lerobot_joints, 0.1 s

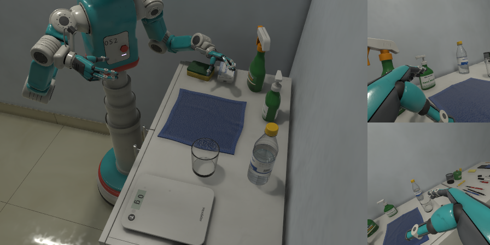R joints 49 40 1 121 -101 78 -104, 363 -112 288, 7 94 -34, 100 -8 -2, 63, tips 10 -8 81, 16 69 82, 4 70 83, -6 27 44, -14 26 40. L joints -14 13 38 126 65 -38 7, 325 277 96, 75 -42 -51, -66 -55 -52, 63, tips 10 17 77, 13 -76 79, 3 -79 78, -8 -79 75, -19 -76 62. Torso joints 308. Camera 1060 -300 809, -60 35 -72, 50 86 1
{"right_j1.pos": 48.6, "right_j2.pos": 39.7, "right_j3.pos": 1.1, "right_j4.pos": 120.6, "right_j5.pos": -101.2, "right_j6.pos": 77.9, "right_j7.pos": -104.2, "right_grip.pos": 100, "right_thumb_x.pos": 9.9, "right_thumb_y.pos": -7.7, "right_thumb_z.pos": 81.3, "right_index_x.pos": 15.9, "right_index_y.pos": 69.4, "right_index_z.pos": 82.1, "right_middle_x.pos": 4.2, "right_middle_y.pos": 69.8, "right_middle_z.pos": 82.7, "right_ring_x.pos": -6.4, "right_ring_y.pos": 26.6, "right_ring_z.pos": 43.7, "right_little_x.pos": -14.0, "right_little_y.pos": 25.8, "right_little_z.pos": 39.8, "left_j1.pos": -14.2, "left_j2.pos": 12.7, "left_j3.pos": 38.2, "left_j4.pos": 125.8, "left_j5.pos": 65.4, "left_j6.pos": -38.0, "left_j7.pos": 7.0, "left_grip.pos": 100, "left_thumb_x.pos": 9.9, "left_thumb_y.pos": 16.6, "left_thumb_z.pos": 77.0, "left_index_x.pos": 13.4, "left_index_y.pos": -76.2, "left_index_z.pos": 79.1, "left_middle_x.pos": 2.6, "left_middle_y.pos": -78.5, "left_middle_z.pos": 77.7, "left_ring_x.pos": -8.3, "left_ring_y.pos": -78.7, "left_ring_z.pos": 75.3, "left_little_x.pos": -18.7, "left_little_y.pos": -76.0, "left_little_z.pos": 62.2, "t1.pos": 308.0}

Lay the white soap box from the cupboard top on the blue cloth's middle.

{"right_j1.pos": 48.6, "right_j2.pos": 39.6, "right_j3.pos": 1.1, "right_j4.pos": 120.6, "right_j5.pos": -101.2, "right_j6.pos": 77.9, "right_j7.pos": -104.2, "right_grip.pos": 100, "right_thumb_x.pos": 9.8, "right_thumb_y.pos": -7.6, "right_thumb_z.pos": 81.3, "right_index_x.pos": 15.9, "right_index_y.pos": 69.4, "right_index_z.pos": 82.1, "right_middle_x.pos": 3.6, "right_middle_y.pos": 69.8, "right_middle_z.pos": 82.7, "right_ring_x.pos": -6.2, "right_ring_y.pos": 26.3, "right_ring_z.pos": 43.8, "right_little_x.pos": -13.8, "right_little_y.pos": 25.8, "right_little_z.pos": 39.7, "left_j1.pos": -14.8, "left_j2.pos": 13.4, "left_j3.pos": 42.1, "left_j4.pos": 129.5, "left_j5.pos": 54.6, "left_j6.pos": -46.5, "left_j7.pos": 16.7, "left_grip.pos": 100, "left_thumb_x.pos": 10.0, "left_thumb_y.pos": 16.7, "left_thumb_z.pos": 77.0, "left_index_x.pos": 13.4, "left_index_y.pos": -77.9, "left_index_z.pos": 76.7, "left_middle_x.pos": 2.5, "left_middle_y.pos": -78.5, "left_middle_z.pos": 77.8, "left_ring_x.pos": -8.4, "left_ring_y.pos": -78.6, "left_ring_z.pos": 75.1, "left_little_x.pos": -18.7, "left_little_y.pos": -75.9, "left_little_z.pos": 62.3, "t1.pos": 308.0}
